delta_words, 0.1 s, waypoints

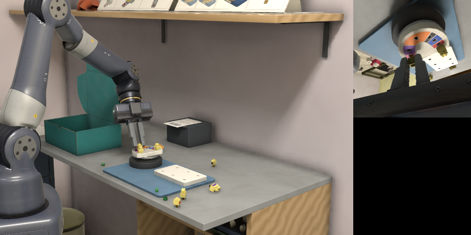R -114 403 1455, 20 85 -49, 93 -1 36, 13. Camera 480, 0 22 98, 100 0 0

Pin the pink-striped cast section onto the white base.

R down 2 near 1 tipright 1 close 10
